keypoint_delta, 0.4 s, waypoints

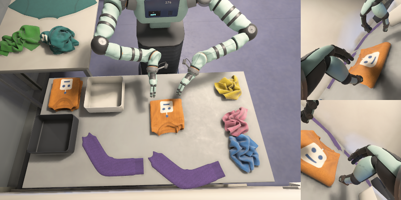R -11 933 483, -5 89 -46, -6 -46 -89, 45, tips 12 11 104, 18 68 105, 3 68 106. L 145 934 493, -25 89 -38, 48 46 75, 46, tips 13 -10 105, 18 -68 106, 3 -68 106. Base. Camera 1797, -3 91 42, 100 3 0

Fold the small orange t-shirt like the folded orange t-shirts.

R503583483500495486496494497t500500500i500500500m500499500 L488582486496499493492488490t500500500i500500500m500500500 B500500500
